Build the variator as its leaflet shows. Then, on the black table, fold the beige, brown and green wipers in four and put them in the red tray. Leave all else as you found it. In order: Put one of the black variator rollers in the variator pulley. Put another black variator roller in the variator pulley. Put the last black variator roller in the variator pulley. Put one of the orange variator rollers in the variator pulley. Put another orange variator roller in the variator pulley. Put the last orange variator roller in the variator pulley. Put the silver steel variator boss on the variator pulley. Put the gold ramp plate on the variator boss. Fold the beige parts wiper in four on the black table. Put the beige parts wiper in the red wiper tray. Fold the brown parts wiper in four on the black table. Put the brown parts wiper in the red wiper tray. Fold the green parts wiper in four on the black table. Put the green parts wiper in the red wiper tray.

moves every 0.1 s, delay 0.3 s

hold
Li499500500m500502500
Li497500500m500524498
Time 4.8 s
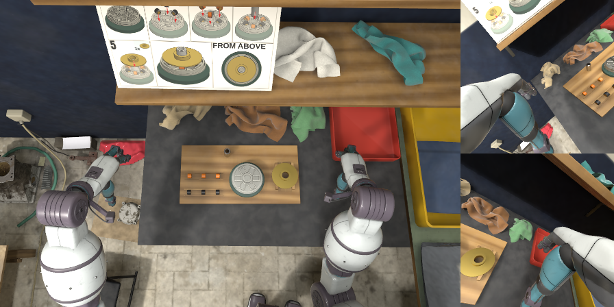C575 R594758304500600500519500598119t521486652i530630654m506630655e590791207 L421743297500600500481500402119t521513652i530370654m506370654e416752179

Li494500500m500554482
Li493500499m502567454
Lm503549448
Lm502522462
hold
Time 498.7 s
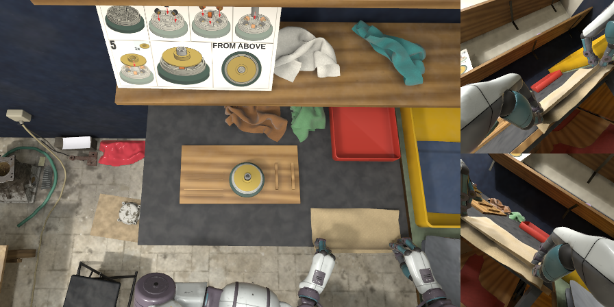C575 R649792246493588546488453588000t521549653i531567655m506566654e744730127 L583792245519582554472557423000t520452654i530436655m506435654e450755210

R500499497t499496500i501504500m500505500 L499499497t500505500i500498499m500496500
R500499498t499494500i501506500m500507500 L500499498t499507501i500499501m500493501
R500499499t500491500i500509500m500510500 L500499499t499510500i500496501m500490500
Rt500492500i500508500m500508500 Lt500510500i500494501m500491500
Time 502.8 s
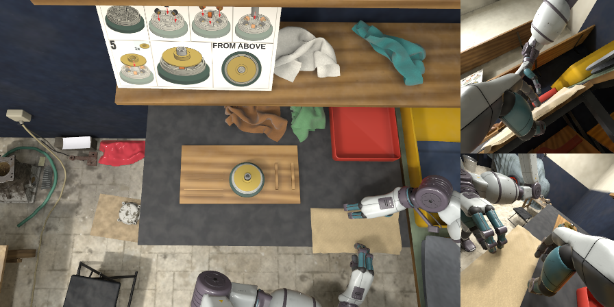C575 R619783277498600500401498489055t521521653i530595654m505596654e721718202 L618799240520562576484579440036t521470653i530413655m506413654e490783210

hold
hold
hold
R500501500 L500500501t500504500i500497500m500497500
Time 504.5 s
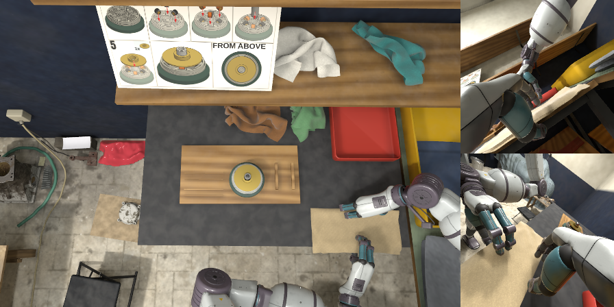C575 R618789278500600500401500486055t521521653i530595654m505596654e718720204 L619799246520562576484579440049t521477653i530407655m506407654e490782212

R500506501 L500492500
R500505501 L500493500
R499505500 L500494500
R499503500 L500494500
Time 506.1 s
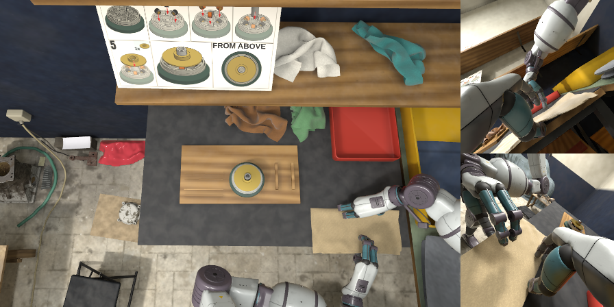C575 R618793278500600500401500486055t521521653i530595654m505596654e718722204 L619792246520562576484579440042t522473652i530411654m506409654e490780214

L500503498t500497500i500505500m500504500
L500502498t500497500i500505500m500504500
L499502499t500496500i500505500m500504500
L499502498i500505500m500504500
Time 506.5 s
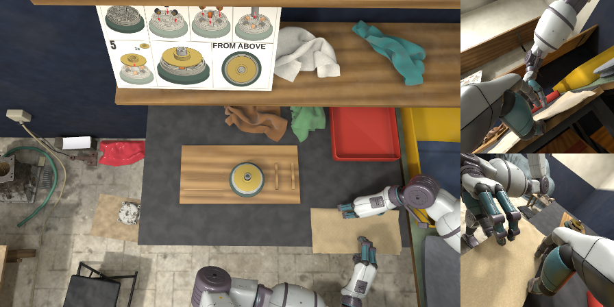C575 R618793278500600500401500486055t521521653i530595654m505596654e718722204 L618793245520562576484579440037t522471653i530414655m506411654e490781213

L499503498t500497500i500504500m500504500
L500503498t500496500i500505500m500504500
L500502498m500504500
L500502498t499496500i500504500m500504500
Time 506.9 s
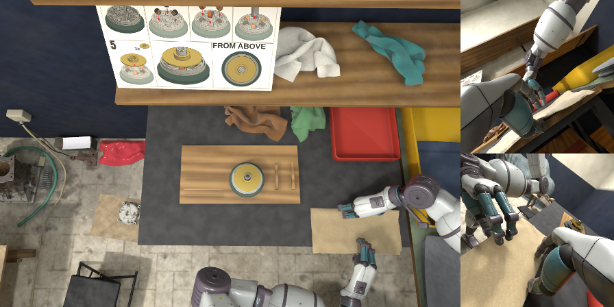C575 R618793278500600500401500486055t521521653i530595654m505596654e718722204 L618794245520562576484579440028t522467653i530420655m506416654e490781213

L499502498t499496500i500504500m500504500
L499503498t500496500i500504500m500504500
L499503498t500496500i500504500m500504500
L500503498t500496500i500504500m500504500
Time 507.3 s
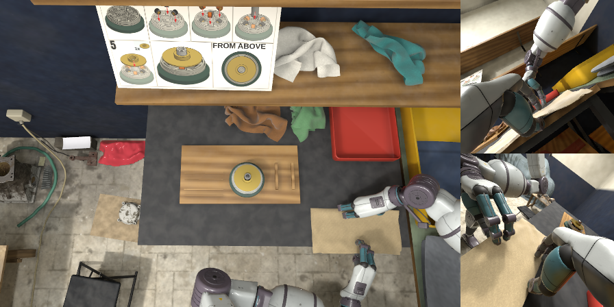C575 R618793278500600500401500486055t521521653i530595654m505596654e718722204 L618795244520562576484579440019t522463653i530425655m506421654e490782212

L500502498t500496500i500506500m500504500
L500502498t500496500i500506500m500504500
Lt500496500i500506500m500504500
Lt500496500i500506499m500504500
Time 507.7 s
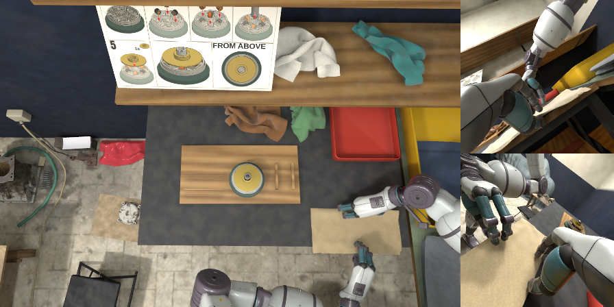C575 R618793278500600500401500486055t521521653i530595654m505596654e718722204 L618796243520562576484579440010t521458653i530430655m506426654e490782211

Lt500496500i500506499m500504500
Lt500495500m500505500
Lt500494500m500505500
Li500503499m500505500
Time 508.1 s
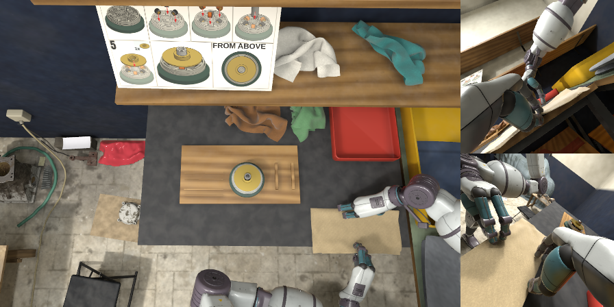C575 R618793278500600500401500486055t521521653i530595654m505596654e718722204 L618797243520562576484579440001t522455653i530435655m506431654e490782211

Lt500497499m500505500
Lt501490497i499506498m500502499
Lt502481494i499511496m500504497
Lt503473491i499516494m500506496
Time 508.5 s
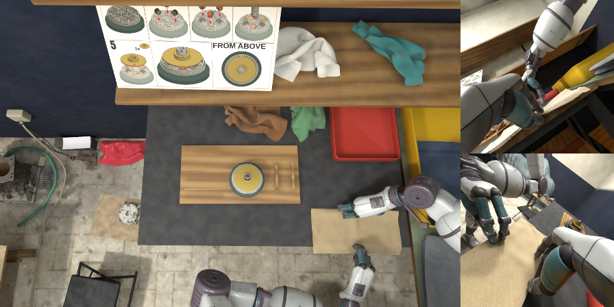C575 R618793278500600500401500486055t521521653i530595654m505596654e718722204 L618797243520562576484579440000t521455655i530436655m506436655e490782211

Lt503472490i499517493
Lm501506497
hold
hold
R500501499500502500500
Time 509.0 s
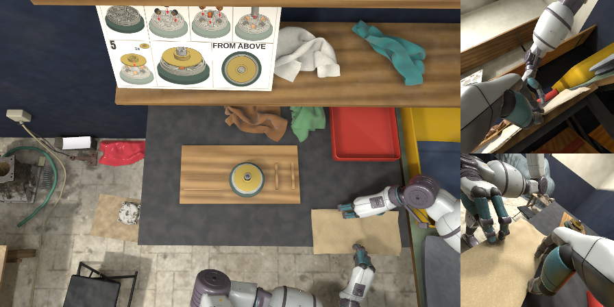C575 R618793278500600500401500486055t521521653i530595654m505596654e718722204 L618797243520562576484579440000t520453654i532439655m505437654e490782211

R500502499500504500500
R500503498500506500500
R500504498500506500500e505498495
R500504498500504500500
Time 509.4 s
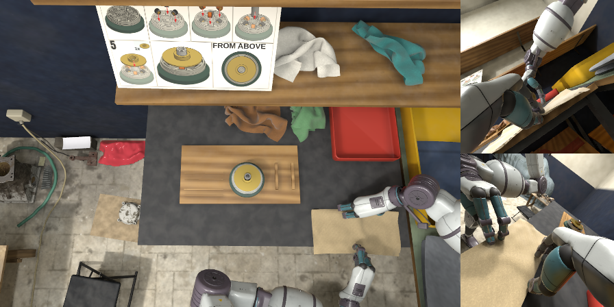C575 R618793278500600500401500488055t521521653i530595654m505596654e718722204 L618797243520562576484579440000t520453654i533440654m506437654e490782211

R500504500
R500503500
R500503500
Rt500502500i500498500m500498500
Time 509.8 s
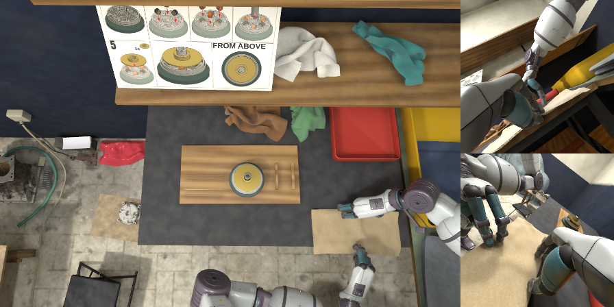C575 R618795277500600500400500494055t521521653i530595654m505596654e719722203 L618797243520562576484579440000t520453654i533440654m506437654e490782211

Rt500504500m500499500
Rt501508500i500496500m500498500
Rt501510499i500494500m500498500
Rt501513498i500492499m500496499
Rt501511498i500493499m500496499
Rt500508499i500494499m500496499
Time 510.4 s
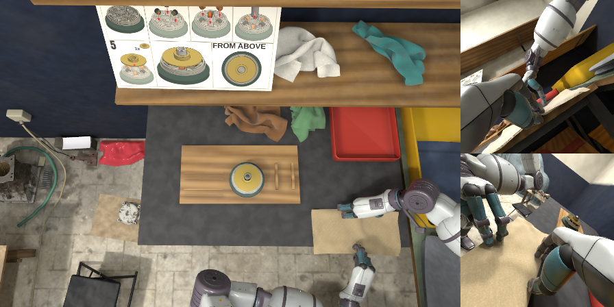C575 R618795277500600500400500494052t521522653i530594654m505595654e719722202 L618797243520562576484579440000t520453654i533440654m506437654e490782211

Rt500503500
Rt500503500i500496500m500497500
Rt500502500
Rt500504500i500497500m500497501
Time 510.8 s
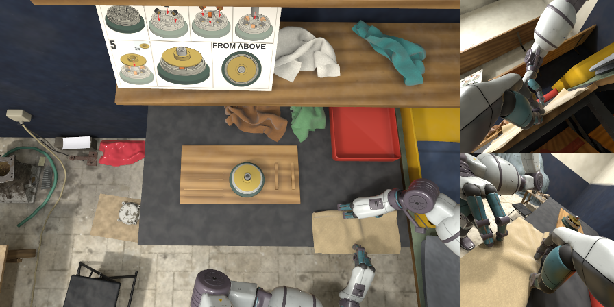C575 R618795277500600500400499494035t522534652i530587654m505590653e719723202 L618797243520562576484579440000t520453654i533440654m506437654e490782211

Rt500503500
Rt500505499i500496499m500497500
Ri500497500m500497500
Rt500506499i500497500m500497499
